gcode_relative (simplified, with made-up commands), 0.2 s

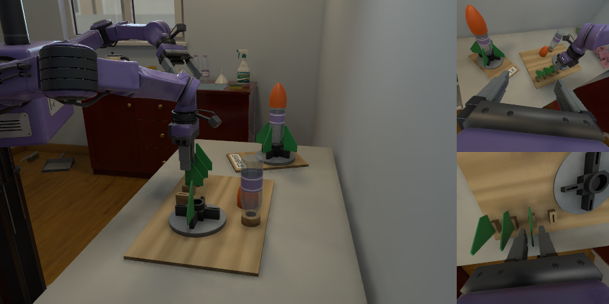R 490 -192 103, 0 0 -100, -37 -93 0, 25. L 516 82 310, 41 -68 -61, -81 -58 10, 94. Base. Camera 437 -1103 486, 17 92 -36, 98 -18 0

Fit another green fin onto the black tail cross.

T1 G91 G1 X0.0 Y0.0 Z0.0 A0.0 B0.0 C0.0 S2.8
